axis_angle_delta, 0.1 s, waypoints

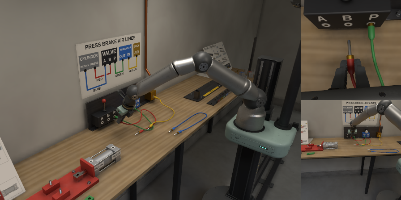R 473 -574 921, 3 -47 -88, -100 -7 0, 13. Camera 1304 294 1598, -71 -56 -42, -62 78 2

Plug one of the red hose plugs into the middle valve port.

position: 0.5 -1.9 -1.3; rotation: -0.06 -0.03 -1.00 3.2; gripper: 0.0
